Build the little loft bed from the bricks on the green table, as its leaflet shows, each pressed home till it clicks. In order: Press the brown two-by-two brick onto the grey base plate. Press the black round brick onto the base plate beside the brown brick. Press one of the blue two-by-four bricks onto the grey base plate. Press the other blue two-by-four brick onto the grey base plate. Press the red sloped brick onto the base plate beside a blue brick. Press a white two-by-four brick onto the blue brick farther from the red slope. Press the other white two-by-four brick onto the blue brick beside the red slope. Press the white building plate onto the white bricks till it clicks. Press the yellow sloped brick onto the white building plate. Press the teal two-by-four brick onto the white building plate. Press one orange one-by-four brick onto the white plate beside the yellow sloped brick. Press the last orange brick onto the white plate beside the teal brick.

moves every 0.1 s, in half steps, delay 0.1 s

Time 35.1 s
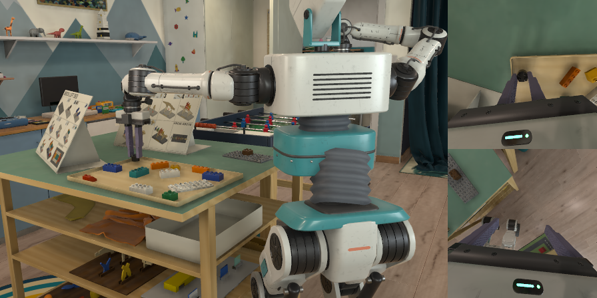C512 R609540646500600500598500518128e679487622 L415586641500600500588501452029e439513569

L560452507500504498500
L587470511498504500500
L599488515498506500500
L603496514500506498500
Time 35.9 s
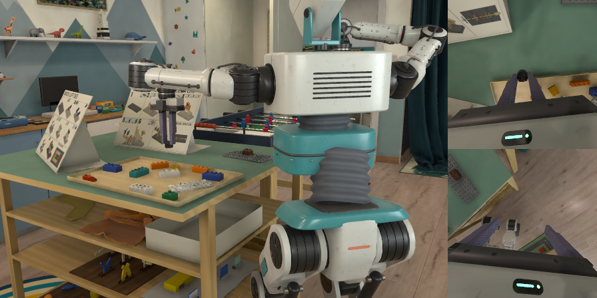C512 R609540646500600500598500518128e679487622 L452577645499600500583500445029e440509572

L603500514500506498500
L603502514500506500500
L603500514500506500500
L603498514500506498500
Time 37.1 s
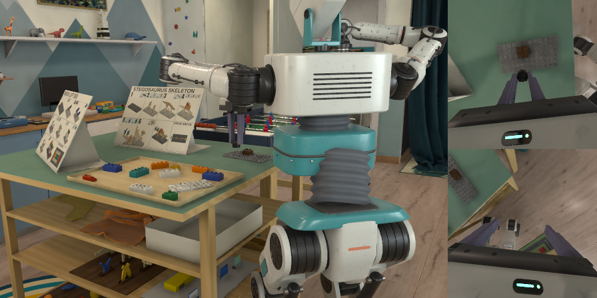C512 R609540646500600500598500518128e679486622 L514581653500600500576500435029e460507601

L504512501
hold
hold
hold
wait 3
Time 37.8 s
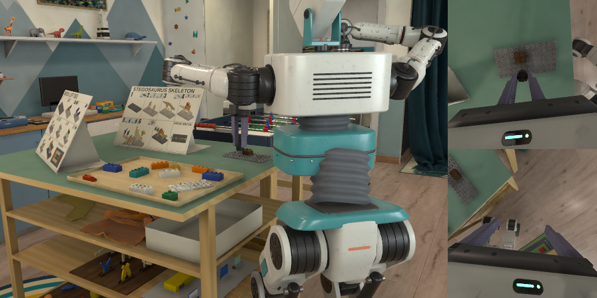C512 R609540646500600500598500518128e679486622 L515583653500600500576500435029e460507602

hold
L498512500500502500500
L498524502
L500528500
L500524500
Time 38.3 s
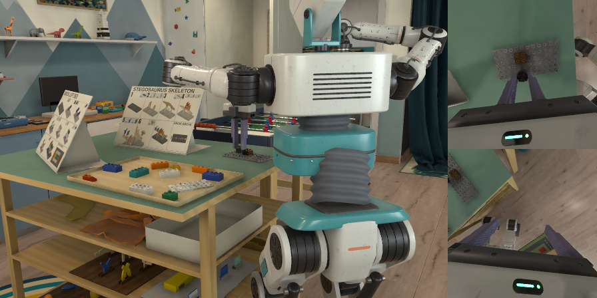C512 R609540646500600500598500518128e679486622 L515587653500600500576500435029e460509602

L500518500
L500512500
hold
hold
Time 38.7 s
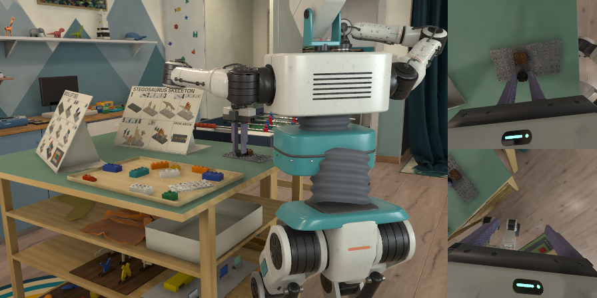C512 R609540646500600500598500518128e679486622 L515589653500600500576500435029e460510602

L502502500
L504498499
hold
L500500500
L500504500
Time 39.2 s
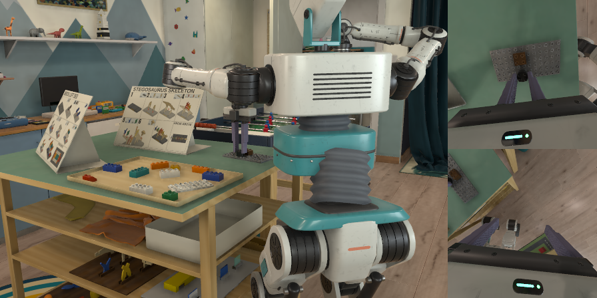C512 R609540646500600500598500518128e679486622 L515589653500600500576500435029e460510602

L500508500
L500512498
L500520498
L500528498
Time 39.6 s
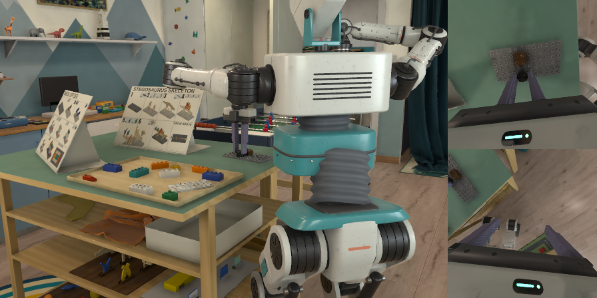C512 R609540646500600500598500518128e679486622 L515590653500600501576500435029e460511602

L500530498
L500532498
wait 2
L500516498
L500504498498500500513
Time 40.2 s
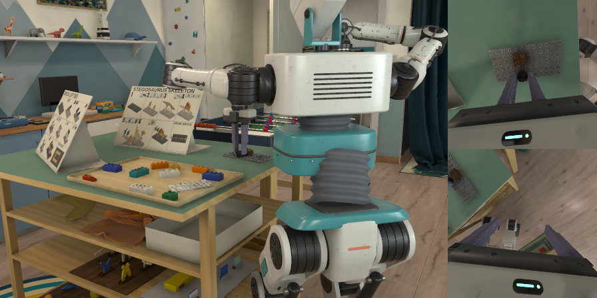C512 R609540646500600500598500518128e679486622 L515590653500600501576500435029e460511602

L502500498
hold
hold
hold
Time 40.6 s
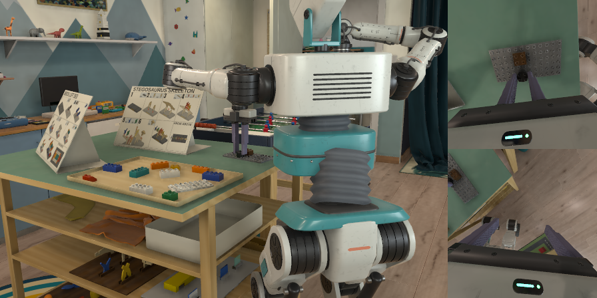C512 R609540646500600500598500518128e679486622 L515590653500600500576500435043e460511603

hold
hold
hold
L498486500
L494470499500500500538
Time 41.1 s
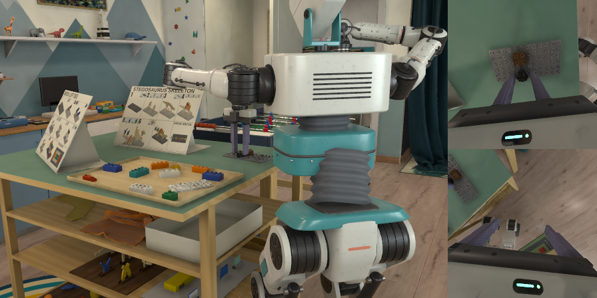C512 R609540646500600500598500518128e679486622 L515590653500600500576500435042e460511603

L470456491500498500500
L442454479
L418468470500496500500e448484437
L403486465500496500500e446492429
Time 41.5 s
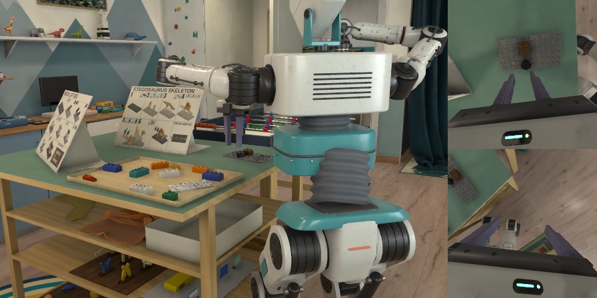C512 R609540646500600500598500518128e679486622 L504580649500600500577500436057e453507594

L397496463500496500500
L397500463498496500500
L397502463498494500500
L397500462498494502500
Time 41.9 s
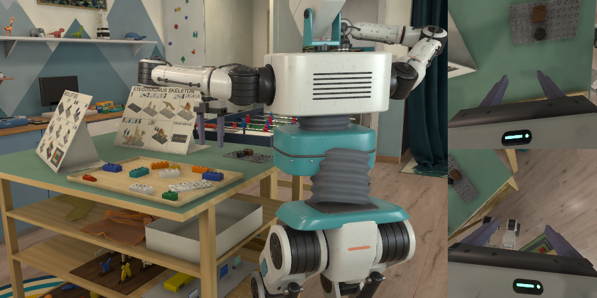C512 R609540646500600500598500518128e679486622 L481580641501600500579500439080e442509577

L397500462500494502500
L397500463500496500500
L397500463498496500500
L397500463498494502500
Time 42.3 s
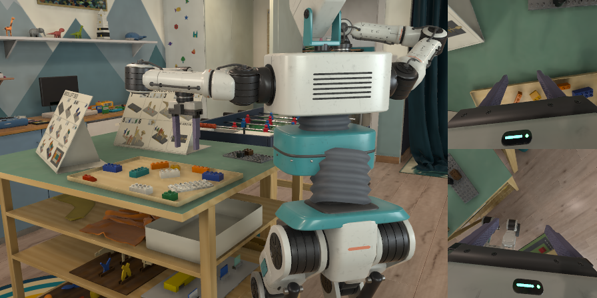C512 R609540646500600500598500518128e679486622 L459580633501600500581499442080e437511561

L399500463500494502500
L399500461500494500500
L397500462500494500500
L399500461500494502500
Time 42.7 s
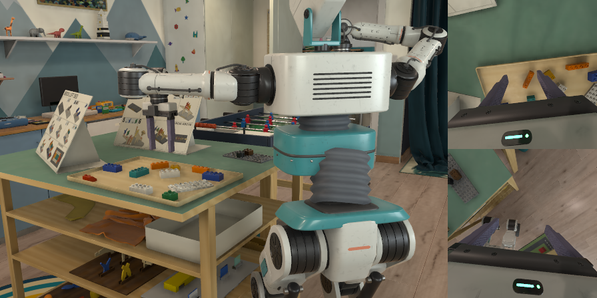C512 R609540646500600500598500518128e679486622 L436580625501600500584499445080e435514550

L400500459
L400500457498496502500
L400504457498494502500
L404508458
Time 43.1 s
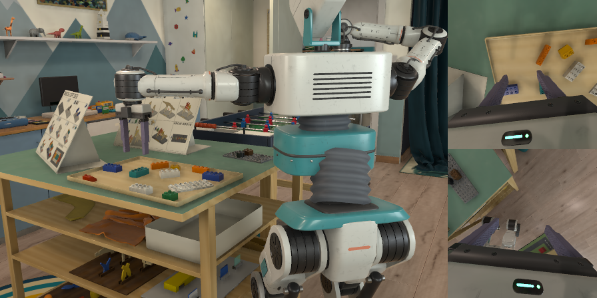C512 R609540646500600500598500518128e679486622 L414580616500600500586500448080e435515544

L417514473500498500500
L431518488500498500500
L457522499
Re498500500 L480520501e501494508
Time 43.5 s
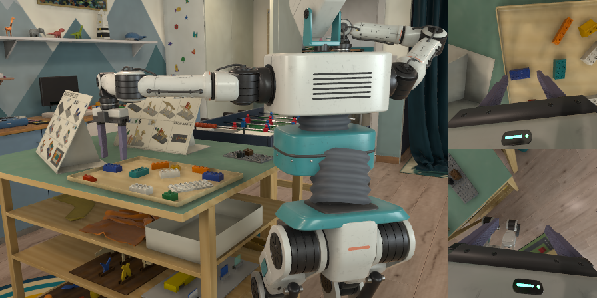C512 R609540646500600500598500518128e679486622 L400584613501600500586499450080e435515546

L494512499
hold
hold
hold
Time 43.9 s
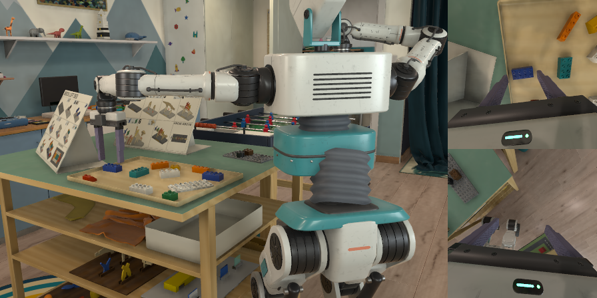C512 R609540646500600500598500518128e679486622 L399585612500600500586500450080e435514547

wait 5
L502508502
L504518501
L504522499
L502520500
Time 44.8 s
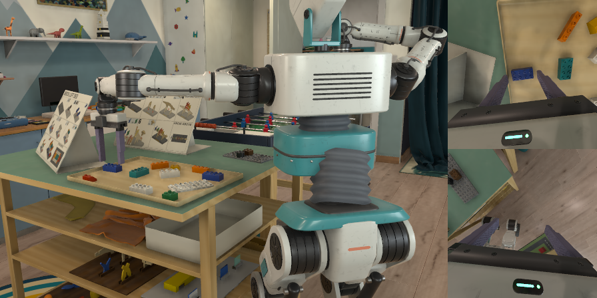C512 R609540646500600500598500518128e679486622 L399587613500600500586500450080e435515547

L500514500
L500510500
hold
hold
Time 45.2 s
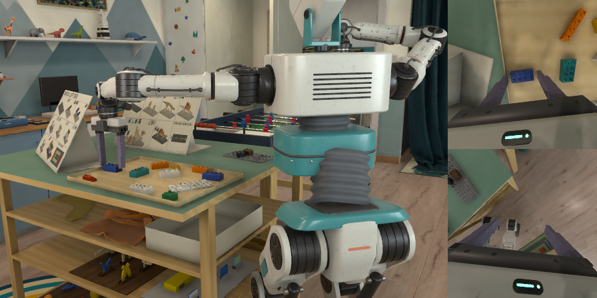C512 R609540646500600500598500518128e679486622 L399590612500600500586500450080e435515547

L500500502500500500471
hold
hold
hold
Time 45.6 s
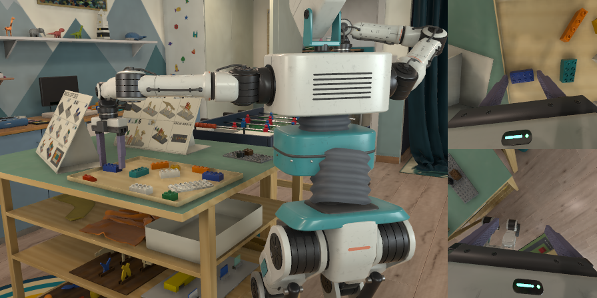C512 R609540646500600500598500518128e679486622 L400591613500600500586500450080e435515547

hold
hold
hold
hold
L500486500
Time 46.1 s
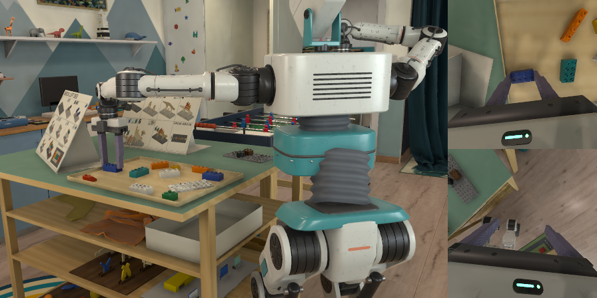C512 R609540646500600500598500518128e679486622 L400591613500600500586500450062e435515547

L502468500
L516450498500498500500
L532444499500496500500
L555454516500490500500
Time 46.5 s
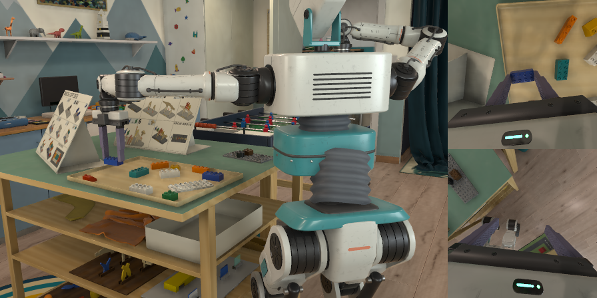C512 R609540646500600500598500518128e679486622 L403581612500600500587500451062e435514544

L574472535500480500500
L584486548498472500500
L589496553500466498500
L591500553500464498500
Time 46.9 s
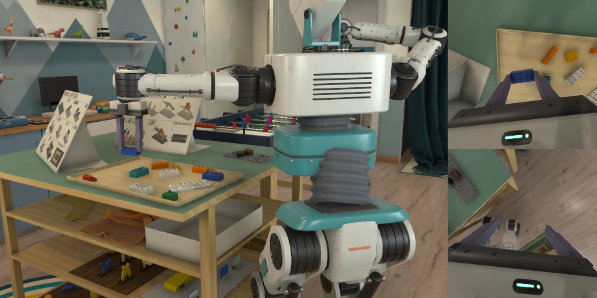C512 R609540646500600500598500518128e679486622 L421577622499600500595501469062e435513548

L591500553500462498500
L591500551502462500500e505486542
L591502549502462500500e507482541
L591500549502462500500e508488551
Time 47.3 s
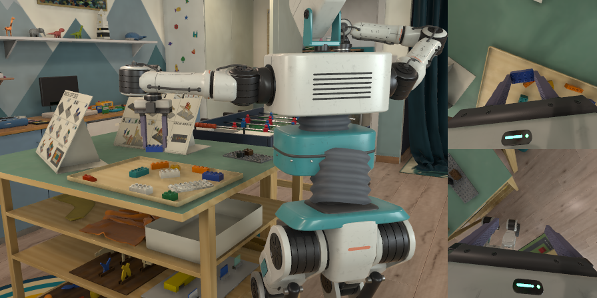C512 R609540646500600500598500518128e679486622 L440577632499600500600501496062e436511557

L593500548500462498500e511492555
L594500546500462498500e516490560
L594500546500462500500e520488562
L595498548500462500500
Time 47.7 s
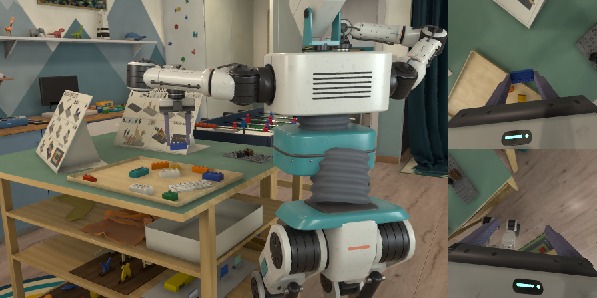C512 R609540646500600500598500518128e679487622 L461577642499600500597501525062e439509571

L595500548502464498500
L595502548502464498500
L594500546500462500500
L595498548500462500500
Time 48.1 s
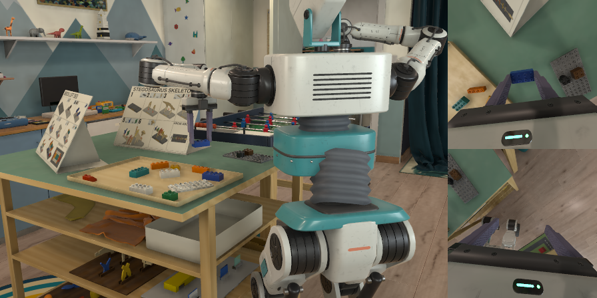C512 R609540646500600500598500518128e679486622 L482577652500600499586501550062e447507586

L595500548502462500500e552490571
L592504546502464500500e555490566
L590506545502468500500e558494562
L579514538500478500500
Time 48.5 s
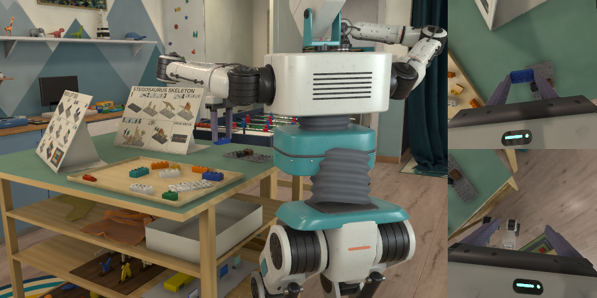C512 R609540646500600500598500518128e679486622 L502578662499600500570501571062e460505601

L562520531500486500500
L538520520
L518518509
L505512503502500498500
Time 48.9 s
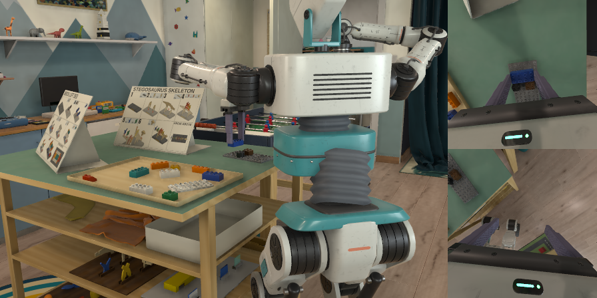C512 R609540646500600500598500518128e679487622 L512582667499600499565501576062e467507607

hold
hold
hold
L500512500
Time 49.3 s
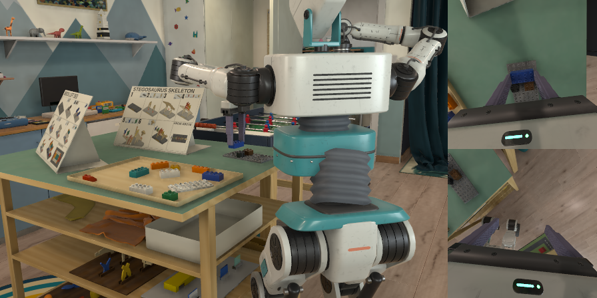C512 R609540646500600500598500518128e679487622 L512583667500600500565500576062e466507607

L500524500
L500528500
L500522500
L500518500
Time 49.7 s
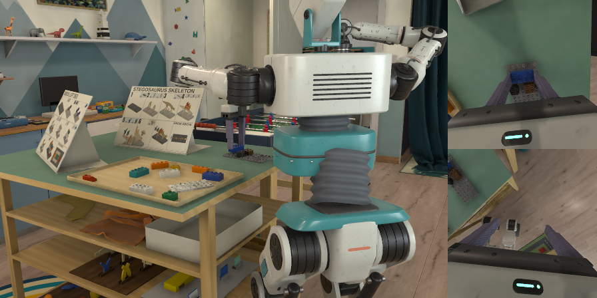C512 R609540646500600500598500518128e679487622 L512588667500600500565500576062e467510608

L500512500
L500506500
L500504500
hold
hold
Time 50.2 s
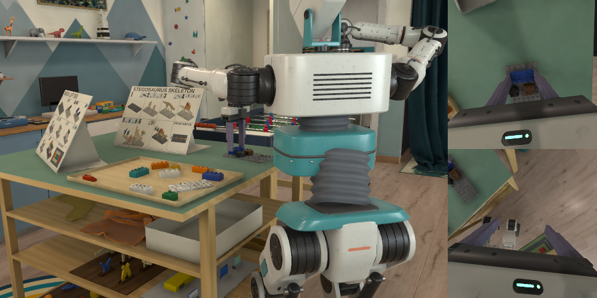C512 R609540646500600500598500518128e679487622 L512589667500600500565500576062e467510608

L498502500
L498498500
hold
L500500500
L500504500
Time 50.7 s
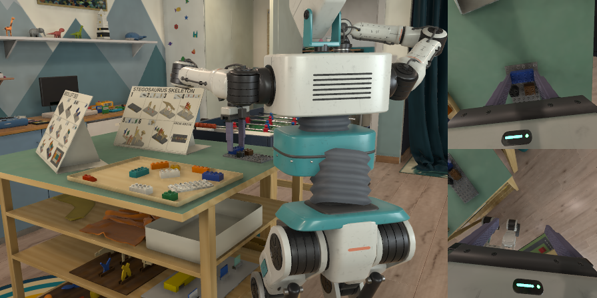C512 R609540646500600500598500518128e679487622 L511589667500600500565500576062e467510608

L500508500
L500512498
L500520498
L500530498
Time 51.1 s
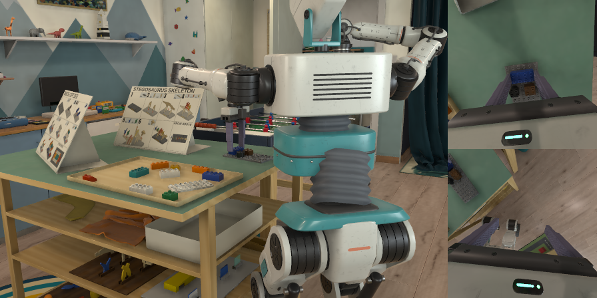C512 R609540646500600500598500518128e679486622 L511589667500600501565499576062e467511608

L500538498
L500536498
hold
hold
L500518498
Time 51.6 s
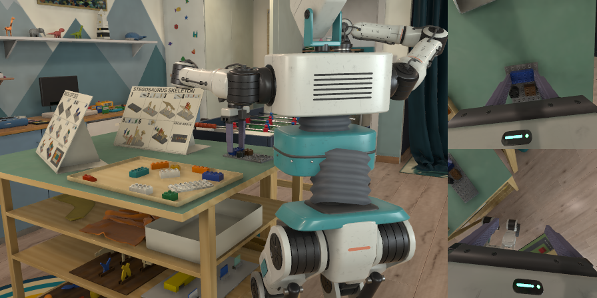C512 R609540646500600500598500518128e679487622 L511590667500600501565499576062e467511608

L500504500498502500512
L500500500
hold
hold
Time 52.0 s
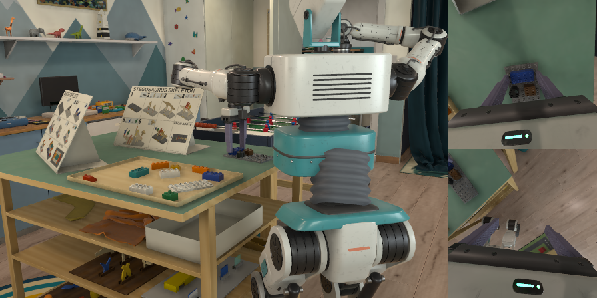C512 R609540646500600500598500518128e679487622 L512590667500600500566500575074e467511608

hold
hold
L500492500
L500480500
L500468500
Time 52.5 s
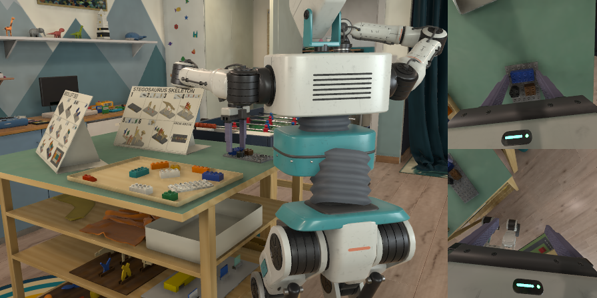C512 R609540646500600500598500518128e679487622 L511588667500600500566500575074e467510608

L500462500
L500468500
L500480500
L500492500
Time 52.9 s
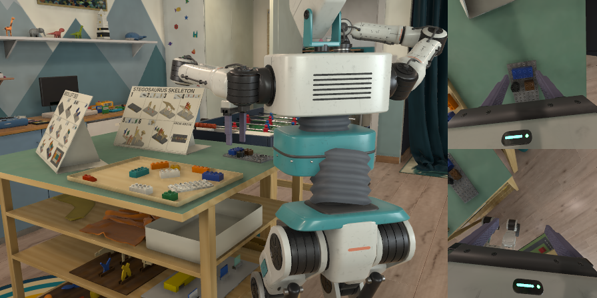C512 R609540646500600500598500518128e679487622 L511582667500600500566500575074e467507607

hold
hold
L500500500 B496500500
B484500501
B468500501
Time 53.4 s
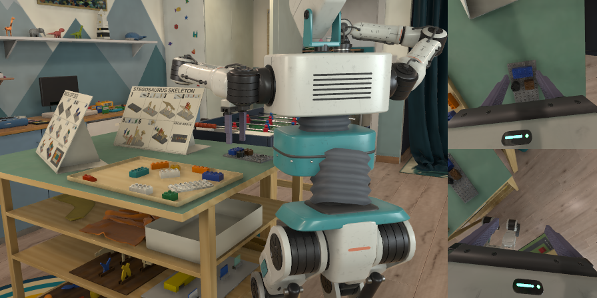C512 R609540646500600500598500518128e680487620 L512582666500600500566500575074e467507605

B455500501
B451500501
B456500501
B469500500
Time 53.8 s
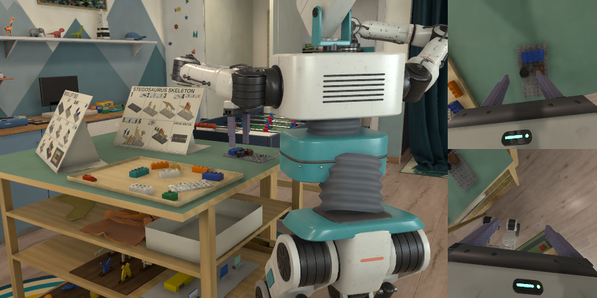C512 R613540627500600500598500518128e683487601 L515581647500600500566500575074e471507585

B486500500
hold
hold
hold
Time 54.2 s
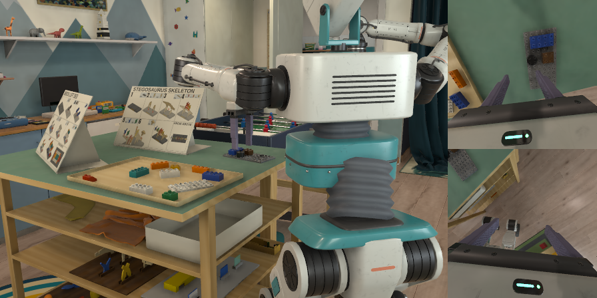C512 R614540621500600500598500518128e684487597 L516581642500600500566500575074e471507582

hold
hold
hold
L494496489500502500506
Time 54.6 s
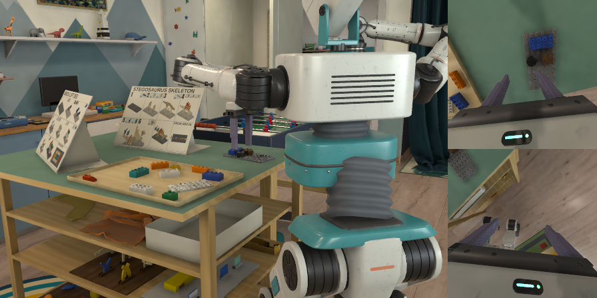C512 R614540622500600500598500518128e684487597 L516581642500600500566500575074e471507582

L487492472500508500500
L477492447500524500500
L468496424500542500500
L461498409500556500500
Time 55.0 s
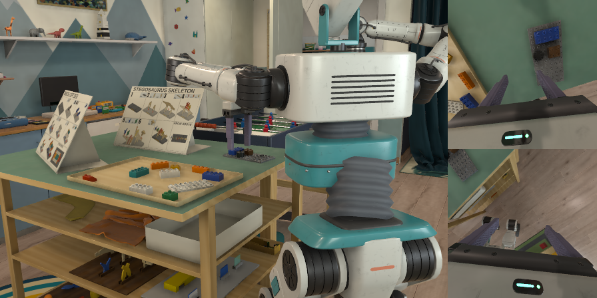C512 R614540621500600500598500518128e684487597 L511580631500600500578500562080e463506574

L459498403498564500500
L458500401498568500500
L458500401498568498500
L458500401498566498500
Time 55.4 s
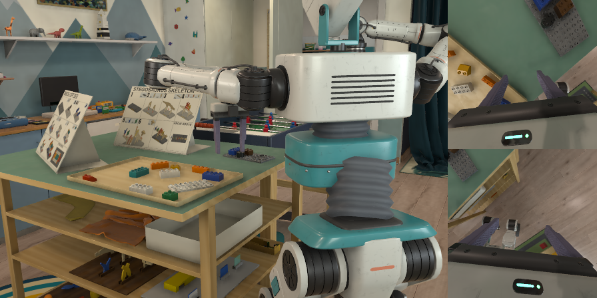C512 R614540621500600500598500518128e684487597 L502580610500600501598500518080e449508556

L458500401498566500500
L459502403498566500500
L461506407498564500500
L465514420498550500500
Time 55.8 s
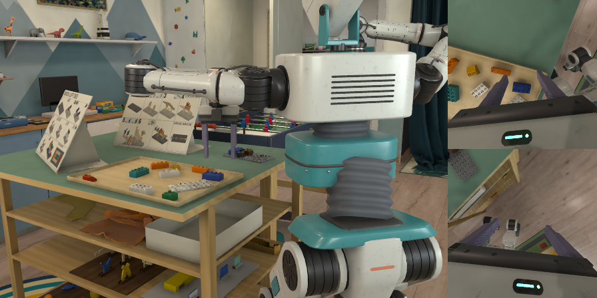C512 R614540621500600500598500518128e684487597 L494580592500600501597500475080e443511540

L474520437498534500500
L484522462498518500500
L493520483
L497512494
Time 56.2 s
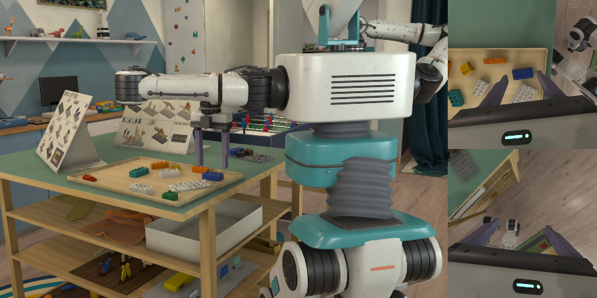C512 R614540621500600500598500518128e684487597 L489585580500600501589500454080e440515523

hold
hold
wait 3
L500500502
hold
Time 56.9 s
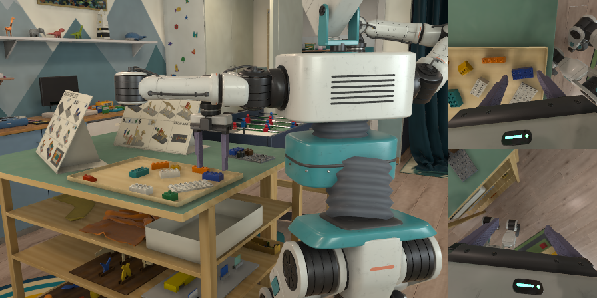C512 R614540621500600500598500518128e684487597 L489585580500600500589500454080e440515523

hold
hold
L500512500
L502524500498502500500
L502530500
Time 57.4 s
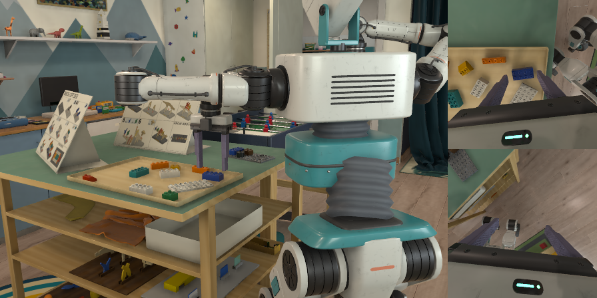C512 R614540621500600500598500518128e684487597 L489587580500600500589500454080e440515523

L502530500500500500471
L500520500
L500508500
hold
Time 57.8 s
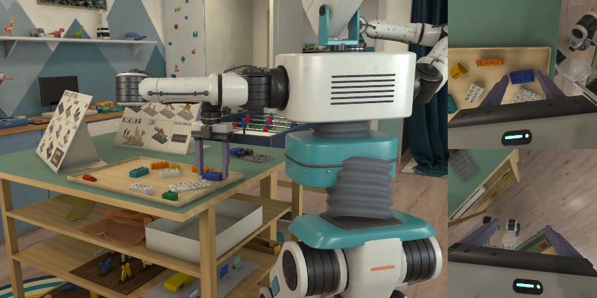C512 R614540621500600500598500518128e684487597 L489592580500600500589500454063e440516524

hold
hold
hold
L500486500
L500470502
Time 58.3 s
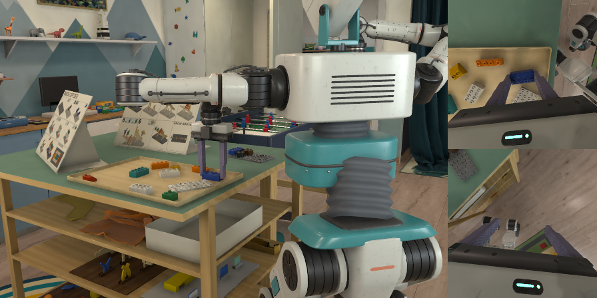C512 R614540621500600500598500518128e684487597 L489591580500600500589500454062e440516524

Re500500500 L506450513500496500500e501480516
L517440528500490500500
L531450556500474500500
L545472580498458500500
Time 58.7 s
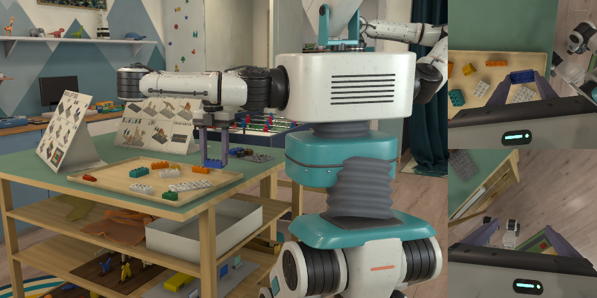C512 R614540621500600500598500518128e684487597 L493580587500600500593500463062e441511532

L551490593498450500500
L553498595502446500500e539478605
L553500595504446499500
L551500595502446502500
